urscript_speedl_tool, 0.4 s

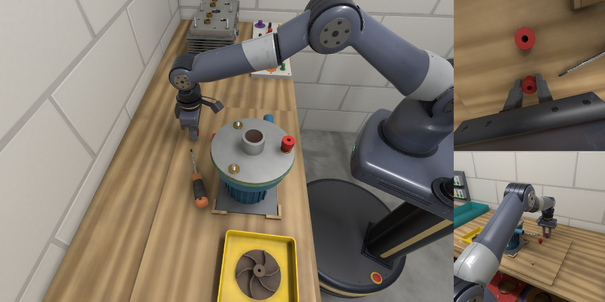R -105 564 519, 0 100 0, -5 0 -100, 25. Base. Camera 596, 0 78 62, 100 0 0

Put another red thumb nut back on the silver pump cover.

speedl(in_tool([0.000, -0.001, -0.182, 0.00, -0.02, -0.83]), a=5)
rq_move(255)
set_base([0.000, 0.000, 0.000])
